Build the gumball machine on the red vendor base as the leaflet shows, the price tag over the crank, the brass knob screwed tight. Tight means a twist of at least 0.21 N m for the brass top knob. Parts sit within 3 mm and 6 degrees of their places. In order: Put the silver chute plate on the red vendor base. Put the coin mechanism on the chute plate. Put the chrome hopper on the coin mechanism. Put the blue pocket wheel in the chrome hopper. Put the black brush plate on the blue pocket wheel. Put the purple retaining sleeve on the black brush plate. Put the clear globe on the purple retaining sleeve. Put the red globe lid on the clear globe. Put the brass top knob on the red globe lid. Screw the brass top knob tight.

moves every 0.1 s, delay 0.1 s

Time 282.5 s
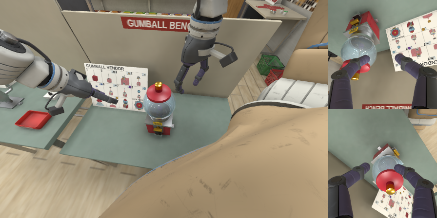C555 R522561316500600501421501439045t500469646i500530646e577484320 L452574315525587542413500550047t500532646i500468647e401511242 E463554

hold
R500499498
hold
hold
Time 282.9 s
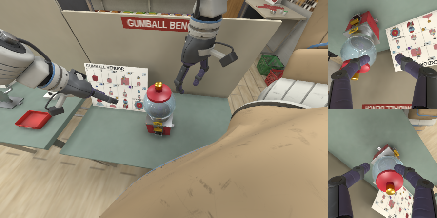C555 R522561316501600501421501439045t500469646i500530646e578484320 L452574314525587542413500550047t500532646i500468647e401511242 E463554

hold
hold
hold
hold
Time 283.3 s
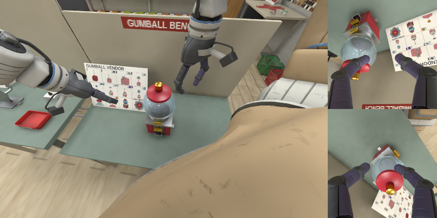C555 R522561316501600501421501439045t500469646i500530646e577484320 L452574314525587542413500550047t500532646i500468647e401511242 E463554

hold
hold
hold
hold
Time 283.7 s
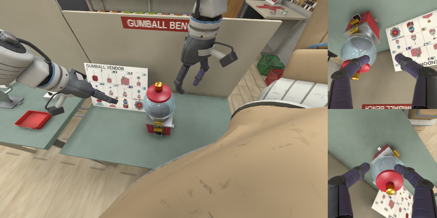C555 R522561316501600501421501439045t500469646i500530646e577484320 L452574314525587542413500550047t500532646i500468647e401511242 E463554

done
